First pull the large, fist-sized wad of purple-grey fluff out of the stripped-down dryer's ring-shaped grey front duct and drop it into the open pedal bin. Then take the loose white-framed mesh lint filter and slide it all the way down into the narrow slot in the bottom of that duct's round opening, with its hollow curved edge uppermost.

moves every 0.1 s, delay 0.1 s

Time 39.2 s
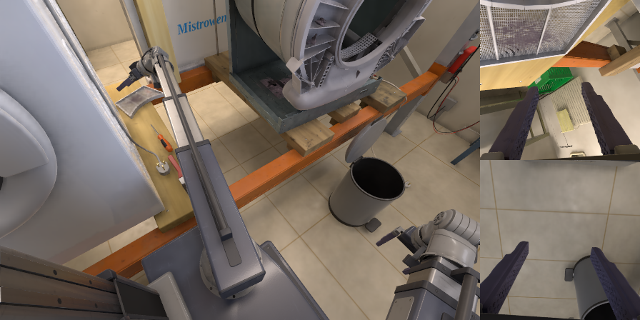C553 R614673289500600500448500586080e597610270 L367645463417555503476468408055e429610438

L502489497489515506500
L502489498490515506500
L504489498490515506500
L505490498490515506500
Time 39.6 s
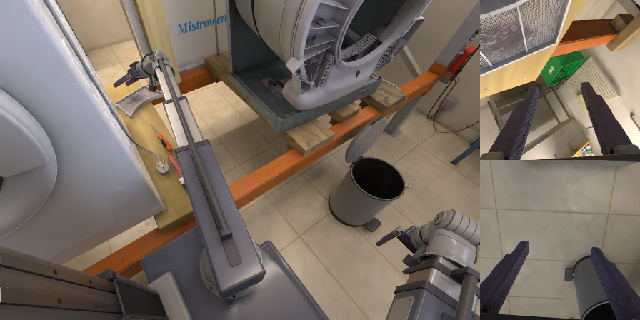C553 R614673289500600500448500586080e597610270 L368641462414550513461452421055e432610430

L507490499489515507500
L508490500490514507500
L510490501490514507500
L511491501490515507500
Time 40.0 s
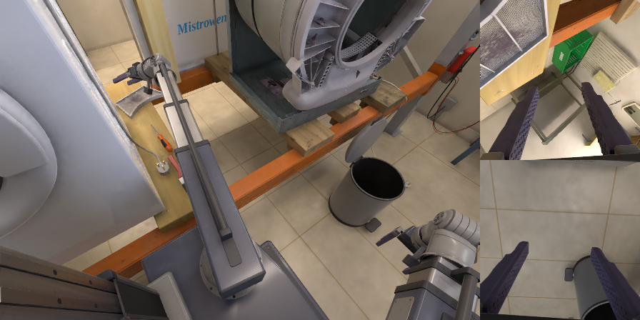C553 R614673289500600500448500586080e597610270 L371638462414544524451438439055e435610423

L512491501490515507500
L513491501490515507500
L514492502490515508500
L515492502490514508500
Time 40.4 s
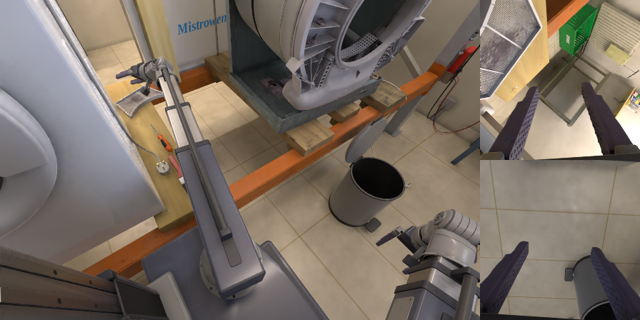C553 R614673289500600500448500586080e597610270 L375636463415541534448426457055e437610418

L516492503490514508500
L517493503491514508500
L519493503491515508500
L520493503491515509500
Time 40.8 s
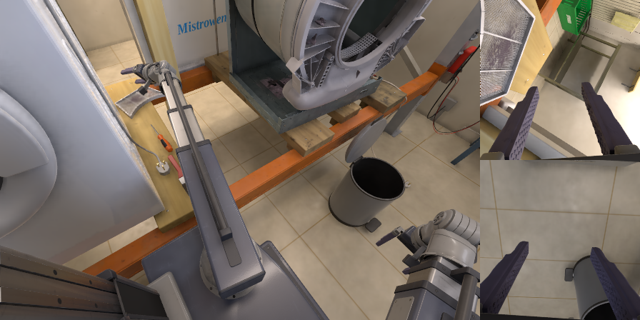C553 R614673289500600500448500586080e597610270 L381633464419537545450416479055e441610412

L521493504491515509500
L521493504491514510500
L522493504491514510500
L523493504492514510500
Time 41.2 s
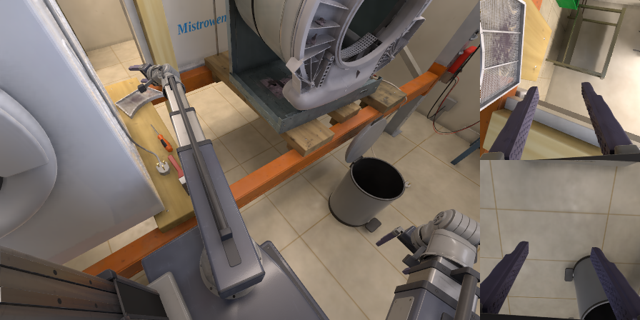C553 R614673289500600500448500586080e597610270 L390631466426533558461408503055e446610405

L522493503493513510500
L521494503493512510500
L517495503495510508500
L512496502497507505500
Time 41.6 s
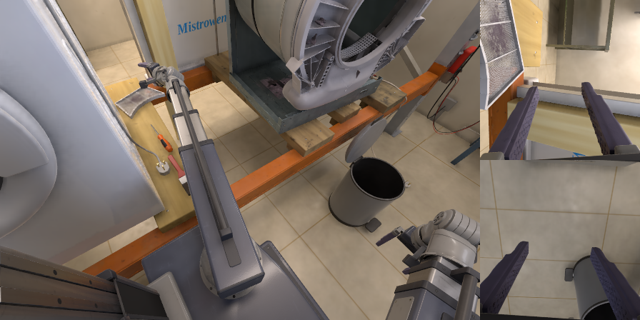C553 R614673289500600500448500586080e597610270 L399629467433530568476405519055e450610401

hold
hold
L501498500
hold
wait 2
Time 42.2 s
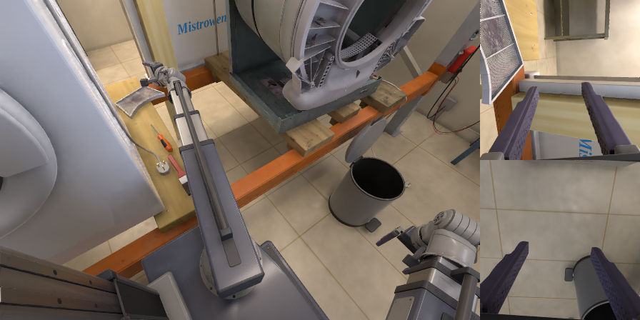C553 R614673289500600500448500586080e597610270 L401629468435529570479404521055e450610401

L500499499
R500503500e500503500 L500502499e500503500
R500509500e500509500 L500508499e500509500
R501516500e500517500 L501515500e500517500
R501522499e500521500 L501521500e500521501
R501528499e500523500 L501526500e500523501
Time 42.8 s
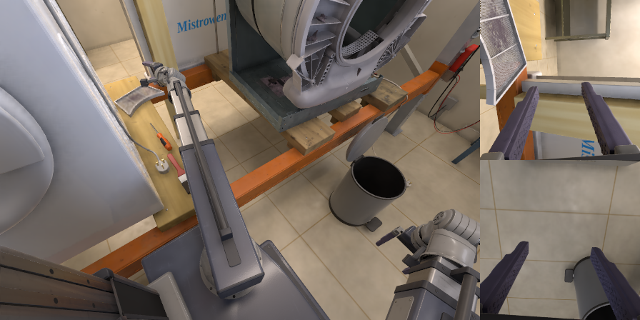C553 R614673289500600500448500586080e597610270 L401629468435529570479404521055e450610401

R500530499e500524500 L500528499e499524501
R500529500e500523500 L500526499e499523501
R500530500e500523500 L500525499e500523501
R500529500e500523500 L501524500e500523501
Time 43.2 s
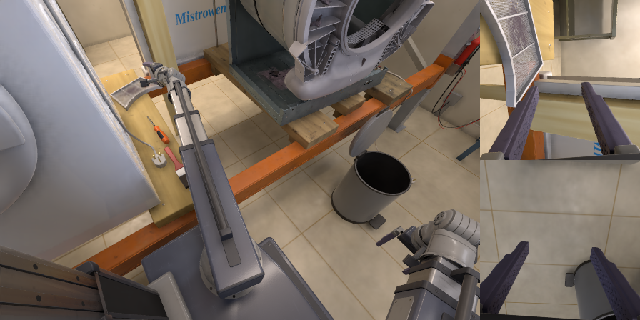C553 R614673289500600500448500586080e597611270 L401630468435531570478405522055e450611401

R500530500e500523500 L501525500e500523501
R501530500e500523500 L501525500e500523501
R501529500e500523500 L501524500e500523500
R501529499e500523500 L500524499e500523500
